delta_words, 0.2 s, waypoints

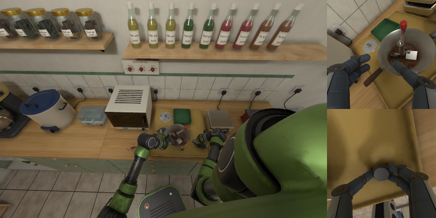R 283 918 361, 1 100 0, 95 0 -31, 27, tips 0 -24 145, 12 21 146, -12 19 146. L 21 743 373, 26 62 74, 66 45 -61, 47, tips 0 32 145, 12 -31 146, -12 -31 146. Base. Camera 1824, 0 78 62, 100 0 0

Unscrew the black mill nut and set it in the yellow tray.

R down 1 near 1 open 7t500495499i500507500m500508500 L right 21 up 3 near 2 tipnear 8 ccw 6 tipright 5 open 1t500501500i500500500m500500500 B500500500
